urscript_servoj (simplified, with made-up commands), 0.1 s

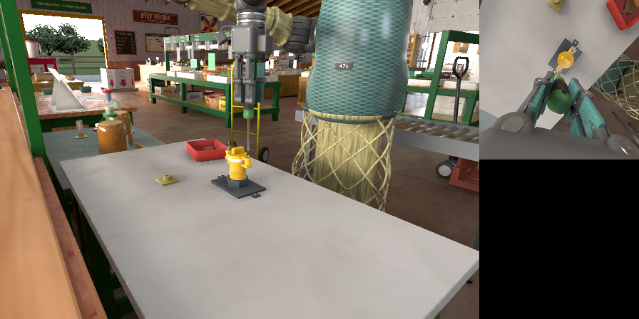R joints 110 39 71 105 -77 -79 158, 729 -113 249, 1 0 -100, -99 10 -1, 28. Torso joints 697. Camera 1374 209 331, -84 -45 -32, -48 88 2
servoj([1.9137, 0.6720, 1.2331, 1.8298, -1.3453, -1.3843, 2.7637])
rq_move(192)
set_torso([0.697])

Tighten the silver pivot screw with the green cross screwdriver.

servoj([1.9165, 0.6712, 1.2316, 1.8277, -1.3392, -1.3869, 2.7643])
rq_move(221)
